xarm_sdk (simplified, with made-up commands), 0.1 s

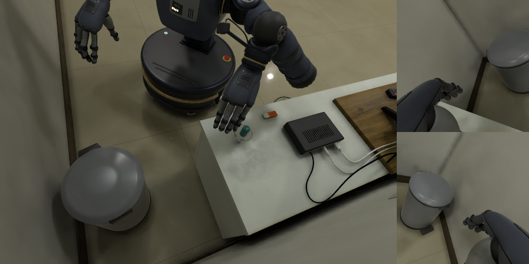R 487 -92 586, 0 0 -100, 100 0 0, 96, tips 15 -12 123, 21 106 124, 4 106 125, -13 107 122, -28 104 102. L 515 328 587, 0 0 -100, -100 0 0, 96, tips 15 12 123, 21 -106 124, 4 -106 125, -13 -107 122, -28 -104 102. Camera 883 344 1050, -49 -10 -86, -41 90 13
right.set_servo_cartesian([487.2, -91.9, 586.0, -180.0, 0.0, 90.0])
right.set_gripper_position(850)
right.move_thumb(14.9, -12.0, 123.1)
right.move_index(21.1, 105.6, 124.2)
right.move_middle(3.9, 106.3, 125.3)
right.move_ring(-12.6, 106.7, 121.6)
right.move_little(-28.1, 104.3, 102.2)
left.set_servo_cartesian([515.2, 328.2, 587.0, 180.0, 0.0, -89.9])
left.set_gripper_position(850)
left.move_thumb(15.0, 12.0, 123.1)
left.move_index(21.1, -105.6, 124.2)
left.move_middle(4.0, -106.2, 125.3)
left.move_ring(-12.6, -106.9, 121.5)
left.move_little(-28.1, -104.4, 102.2)

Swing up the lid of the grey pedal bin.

right.set_servo_cartesian([487.3, -91.9, 569.5, -180.0, 0.0, 90.0])
left.set_servo_cartesian([515.3, 328.2, 570.4, 180.0, 0.0, -89.9])
